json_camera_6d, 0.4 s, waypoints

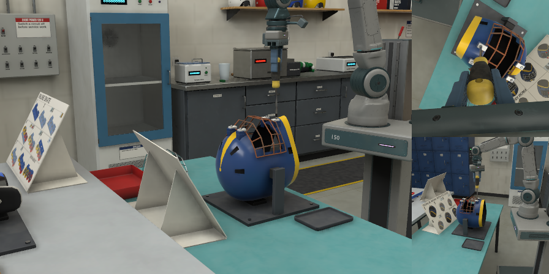R 234 -230 1553, 1 97 23, -43 21 -88, 31. Base. Camera 1331, -1 -98 -22
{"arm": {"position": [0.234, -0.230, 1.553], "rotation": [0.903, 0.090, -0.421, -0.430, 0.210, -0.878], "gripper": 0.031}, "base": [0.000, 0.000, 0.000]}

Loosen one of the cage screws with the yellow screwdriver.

{"arm": {"position": [0.232, -0.235, 1.550], "rotation": [1.000, -0.012, 0.015, 0.018, 0.225, -0.974], "gripper": 0.021}, "base": [0.000, 0.000, 0.000]}
